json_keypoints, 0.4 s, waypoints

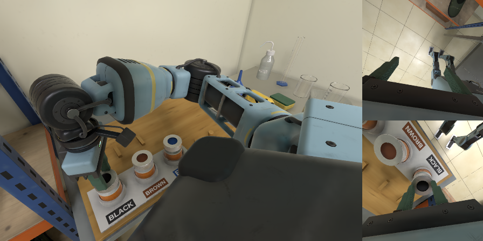R 412 -151 106, 0 0 -100, -70 71 0, 40. L 260 345 292, 0 0 -100, 0 -100 0, 110. Base. Head -56 40. Camera 138 -71 456, 43 -64 -64, -83 -55 0
{"right": {"points": [411.9, -150.3, 225.9, 433.0, -172.1, 106.0, 390.7, -129.3, 105.8]}, "left": {"points": [259.5, 344.8, 412.4, 259.6, 279.8, 292.4, 259.5, 409.8, 292.3]}, "base": [0.0, 0.0, 0.000], "head": [-0.983, 0.693]}

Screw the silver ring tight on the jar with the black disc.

{"right": {"points": [413.1, -150.0, 208.9, 408.2, -180.5, 89.1, 415.7, -120.8, 88.7]}, "left": {"points": [261.3, 344.6, 413.0, 261.4, 279.6, 293.0, 261.4, 409.6, 293.0]}, "base": [-0.1, 0.0, 0.000]}
